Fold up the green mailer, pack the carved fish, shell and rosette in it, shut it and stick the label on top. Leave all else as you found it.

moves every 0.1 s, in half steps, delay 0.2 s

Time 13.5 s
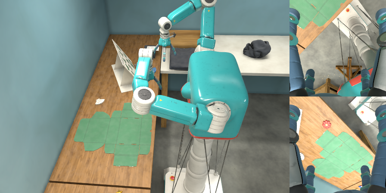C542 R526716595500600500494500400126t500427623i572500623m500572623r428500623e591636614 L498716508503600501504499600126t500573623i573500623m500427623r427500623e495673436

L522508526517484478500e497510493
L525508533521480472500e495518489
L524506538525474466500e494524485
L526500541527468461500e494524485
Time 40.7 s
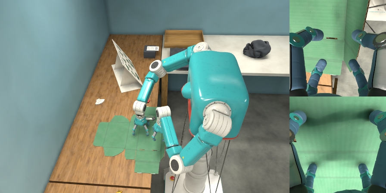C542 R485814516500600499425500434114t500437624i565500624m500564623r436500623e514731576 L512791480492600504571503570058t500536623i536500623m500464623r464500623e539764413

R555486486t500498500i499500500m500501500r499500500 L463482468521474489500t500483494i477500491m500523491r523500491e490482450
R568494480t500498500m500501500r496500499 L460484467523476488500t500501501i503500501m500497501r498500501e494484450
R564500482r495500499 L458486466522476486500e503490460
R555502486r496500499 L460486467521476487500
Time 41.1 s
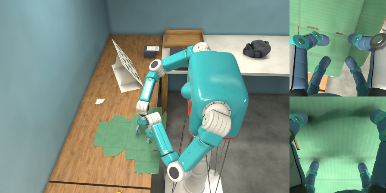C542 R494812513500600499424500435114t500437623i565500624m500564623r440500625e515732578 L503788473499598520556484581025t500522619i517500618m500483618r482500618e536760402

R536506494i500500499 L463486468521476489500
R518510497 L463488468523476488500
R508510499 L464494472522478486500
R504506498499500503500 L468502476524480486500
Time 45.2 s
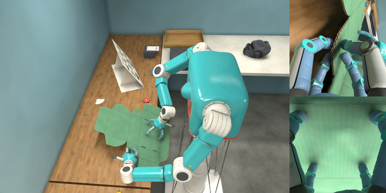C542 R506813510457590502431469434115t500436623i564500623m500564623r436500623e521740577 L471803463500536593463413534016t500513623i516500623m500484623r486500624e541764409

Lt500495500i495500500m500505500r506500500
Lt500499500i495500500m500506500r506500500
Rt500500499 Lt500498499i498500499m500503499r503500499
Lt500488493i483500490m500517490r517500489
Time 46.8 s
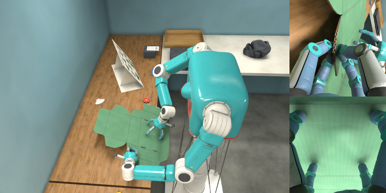C542 R506812510457590502431469434115t500436623i565500623m500564623r436500623e521740577 L473800463499547588464417543000t500505621i508500622m500492622r492500623e545765407

R497502503500500494500i498500501 L514482512473500507500
R494502502500500485500 L511494511480500508500
R492502501498500475500 L508506508485502511500
R490502502497502467500i499500500 L504518505491506515500
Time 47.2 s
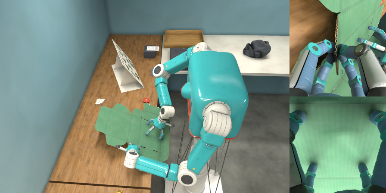C542 R506813510462593502430473434115t500436623i564500623m500564623r436500623e520739577 L475797465495564577468426559000t500506621i509500622m500492622r493500623e548766405

R488502503497502462500i501500500 L506524504497506519500
R488502503497500462500e486480497 L510528504498506522500
R488498503499500466500 L514526503498506527500
R488486503499500472500 L516522502500506530500
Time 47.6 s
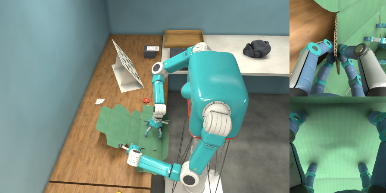C542 R505813510487599500425490435115t500436624i564500624m500564623r436500623e518736578 L476802465487566574478425563000t500506621i509500622m500492621r493500623e552767405

R489468505 L520514500499506535500
R489448509500500494500 L521508498498504538500
R492430523499500498500 L523506497498504538500m499530474r535500465
R501420539 L521506498498504538500
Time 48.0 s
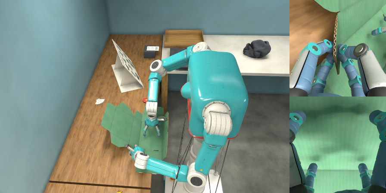C542 R502807511500600500424500435115t500436624i564500624m500564623r436500623e515731579 L479805465473560575498422562000t500505621i509500622m500492622r493500623e563770405

R514428555 L519506499497504534500
R528446568 L517506499497502529500
R540466581 L513506499497502525500
R548480590e538472586 L511506500496502521500
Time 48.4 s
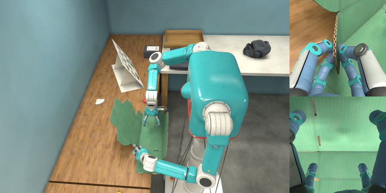C542 R505792523500600499424499434115t500436624i564500624m500564623r436500623e516723593 L483806465460552576517423562000t500505621i509500622m500492622r493500623e573771405

R552486593e545468587 L510506498497502519500
R550488590 L510506498497502519500t500480485m499530474r536500464
R544496584 L510508498496502521500
R534504577 L513510499496502526500
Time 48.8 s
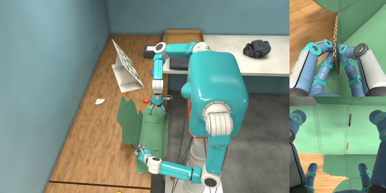C542 R516789543499600499424499434115t500436624i564500624m500564623r436500623e526716612 L484806465454545576527426561000t500505621i509500622m500492622r493500623e578771405

R521516565 L514512498498502531500
R510524550 L513514499499502533500
R503516527 L508512499496502521500
hold
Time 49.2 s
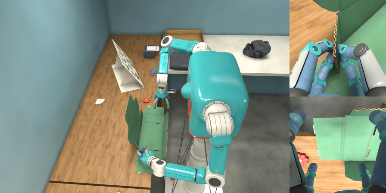C542 R521792557500600499425499434115t500436624i564500624m500564623r436500623e537712623 L487807465446534577543432560000t500505621i509500622m500492622r493500623e583771406

hold
Lm499530474r536500462
hold
hold
L500510500492500501500
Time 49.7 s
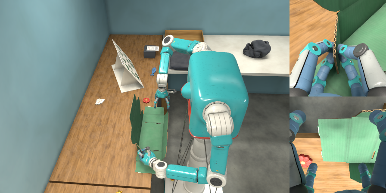C542 R521793558500600499424499435115t500436624i564500624m500564623r436500623e537712624 L487808465445532577545433560000t500505621i509500622m500492622r493500623e583771406

L501514502490500502500
L501518502487500501500
L499520503487500499500t500481486m499530474
hold
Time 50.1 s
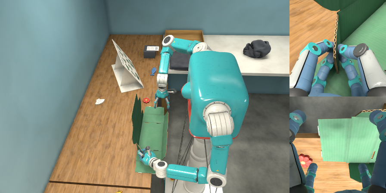C542 R521793558499600499424499435115t500436624i564500624m500564623r436500623e537712624 L487808465445534576546436562000t500505621i509500622m500492622r493500623e583771406

hold
R501500502t500499500i501500500m500501500r498500500 L500516500
R513504501500502500500t500492500i508500500m500508500r491500500 L500518500
R523514499500504500500m500508500 L499522498495498498500
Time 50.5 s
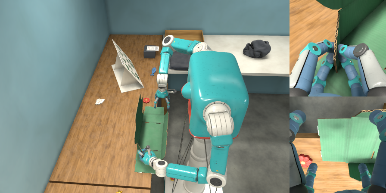C542 R521793558499600499424499435116t500435624i564500624m500565623r436500623e538712624 L487809466445536575546438563000t500505621i509500621m500492622r493500623e583771406

R517536499500504500500 L499526498t500478482m500532471r533500468
R503552501 L497526499
R488548503 L497530499
R475536502
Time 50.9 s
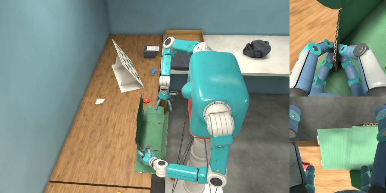C542 R525800558499600499423499436126t500427623i572500623m500573623r427500623e539718623 L487809466444535575547438563000t500505621i509500621m500492622r493500623e583771406

R460522504
R453510507
R448502506
R448502504
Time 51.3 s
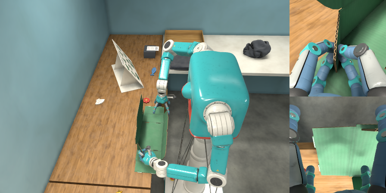C542 R518806559499600499423499436126t500427623i573500623m500573623r427500623e538720621 L487809466444535575547438563000t500505621i509500621m500492622r493500623e583771406

R452502500e476492484
R456502492e474496480
R462500481i499500500
R471500471
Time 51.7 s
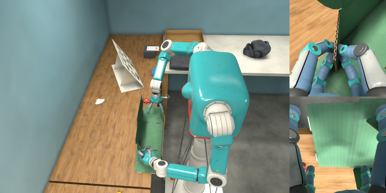C542 R508807559499600499423499436126t500427623i573500623m500573623r427500623e533719618 L487809466444535575547438563000t500505621i509500621m500492622r493500623e583771406

R481500460
R488498451
R490498446i501500499
R493500447
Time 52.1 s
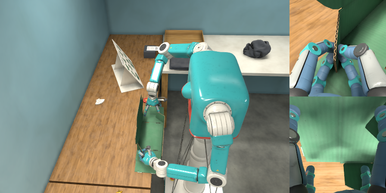C542 R504807551499600499423499436126t500427623i571500624m500573623r427500623e528722612 L487809466444535575547438563000t500505621i509500621m500492622r493500623e583771406

R498500449i503500499
R503500451
R508500456
R510500461i503500499
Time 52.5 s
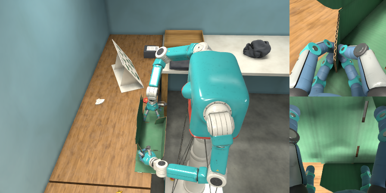C542 R504807540499600499423499436126t500427623i571500623m500573623r427500623e524726604 L487809466444535575547438563000t500505621i509500621m500492622r493500623e583771406

R507500475
Ri503500499
R494500516
R487498536
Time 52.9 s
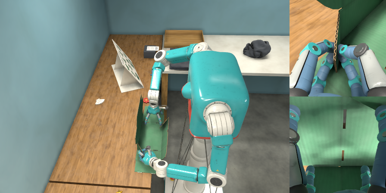C542 R506807534499600499423499436126t500427623i572500623m500573623r427500623e522728600 L487809466444535575547438563000t500505621i509500621m500492622r493500623e583771406

R486498554499496498500
R486500564499492498500
R489500567500488500500i500500499e518468542
R494500570502486499500i499500500
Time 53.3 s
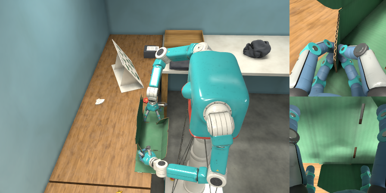C542 R504807545500600499425499434126t500427623i574500623m500573623r427500623e526724608 L487809466444535575547438563000t500505621i509500621m500492622r493500623e583771406

R495500571502484499500
R497502571500484500500i499500501
R496502569500486500500
R492504564500486500500
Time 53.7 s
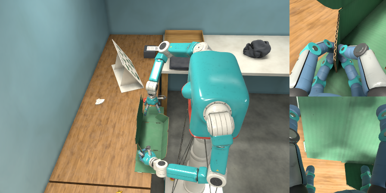C542 R504807560499600500433499426126t500427623i573500623m500573623r427500623e531717617 L487809466444535575547438563000t500505621i509500621m500492622r493500623e583771406

R478502550500486500500
R462500533499488498500
R450500514501490497500
R448500500500492500500
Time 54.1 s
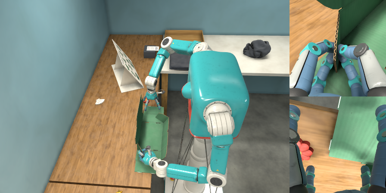C542 R500807571500600499441499419126t500427623i573500623m500573623r427500623e534714621 L487809466444535575547438563000t500505621i509500621m500492622r493500623e583771406

R463498483500494500500
R481498471
R500500468
R513500475
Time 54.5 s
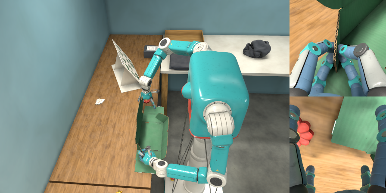C542 R492807568500600499445499417126t500427623i573500623m500573623r427500623e530715617 L487809466444535575547438563000t500505621i509500621m500492622r493500623e583771406

R527500482
R536500487
R535500485
R534500482500502500500e503502501
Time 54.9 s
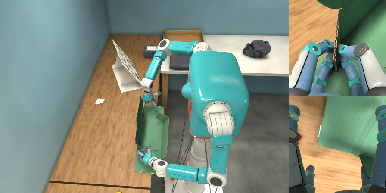C542 R498807564500600499445499417126t500427623i573500623m500573623r427500623e530716617 L487809466444535575547438563000t500505621i509500621m500492622r493500623e583771406

R532500478500504500500
R525500477500504500500
R515500485
hold
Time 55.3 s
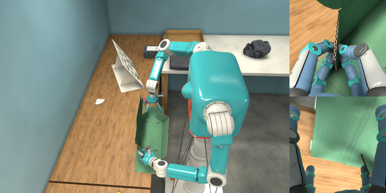C542 R505808560499600500442499418126t500427623i573500623m500573623r427500623e531717616 L487809466444535575547438563000t500505621i509500621m500492622r493500623e583771406

hold
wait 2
R496500500
R494502500
R494502500
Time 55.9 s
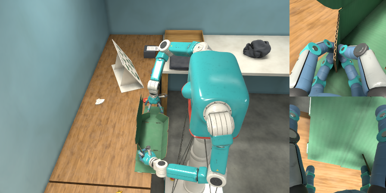C542 R506807559499600500442499418126t500427623i573500623m500573623r427500623e531717616 L487809466444535575547438563000t500505621i509500621m500492622r493500623e583771406

hold
Rm500501500
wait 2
R495498498m500501499 L498526496495498493500
R493498494 L500518496494498490500
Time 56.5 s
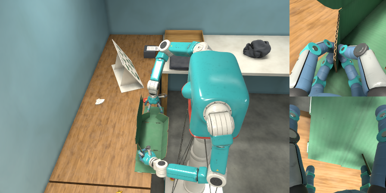C542 R506808559499600500442499418126t500427623i573500623m500573624r427500623e531717616 L487809466444535575547438563000t500505621i509500621m500492622r493500623e583771406

R492498490500502500500 L500512494494498490500
R492498490 L501506493495500489500
R498496490 L501504493496500491500
R503496486 L502504495
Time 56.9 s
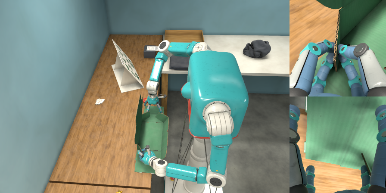C542 R504808558500600499441499419126t500427623i573500623m500572623r427500623e530718615 L487809465446539575543437564000t500505621i508500621m500492622r493500623e583771405

R507498480 L502504495
R511498474
R508498468
R505498465
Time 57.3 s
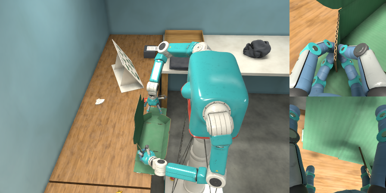C542 R505808554500600499441499419126t500427623i573500623m500572623r427500623e529719613 L487808465447540575542436564000t500505621i508500621m500492622r493500623e583771405

R503498471 L501508497
R502498478
R501498487m500502500 L500514500498498501500
L500520500498498505500
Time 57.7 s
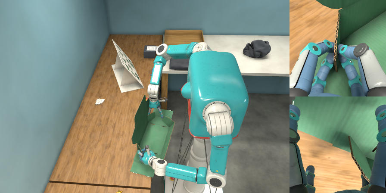C542 R506808548500600500441499419126t500427623i573500623m500572623r427500623e526722610 L487808465447540575542436564000t500505621i508500621m500492622r493500623e583771405

Rm500503499 L499526503498500505500
L497530503498500505500
R494500507 L498530505
R492500518m500503498 L498530505
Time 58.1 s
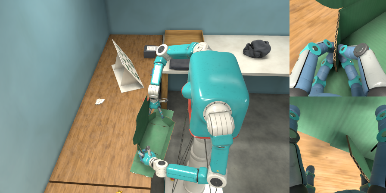C542 R507807547499600500441499419126t500427623i573500623m500572624r427500623e526722609 L488809465445536575546438563000t500505621i509500621m500492622r493500622e583771405

R489500537
R488500550
R490500539m500499501
R494500516
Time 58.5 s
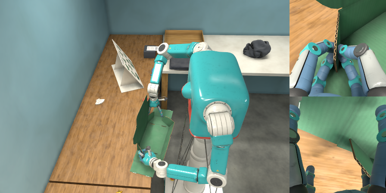C542 R505807554499600499441499419126t500427623i573500623m500574622r427500623e529719613 L487809465444535575546438563000t500505621i509500621m500492622r493500622e583771405

hold
hold
R518500492499508498500m500499500 L498522501493498494500
R539500484499516498500 L499516498494498490500
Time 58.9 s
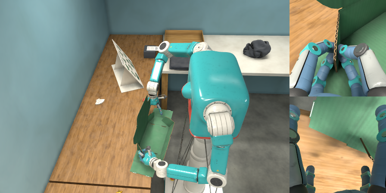C542 R505807556499600499442499419126t500427623i573500623m500573623r427500623e529719615 L487809465444535575547438563000t500505621i509500621m500492622r493500622e583771406

R547500483500518500500e510514502 L500510496494500490500
R548498480500518500500e508516499 L500504494494500490500
R541498479500516500500e507518495 L502502495
R531498476500510500500 L502504495496498495500
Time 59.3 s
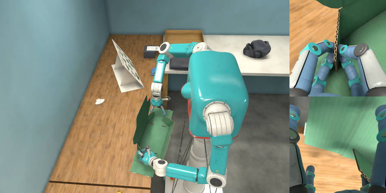C542 R514808552500600499432499427126t500427623i573500623m500573623r427500623e532722615 L487809465446540574543437565000t500505621i508500621m500492622r493500622e583771405

R521500472500504500500 L502504495
R510498468500502500500
R501498465 L501506497499500498500
R495498463 L501506497
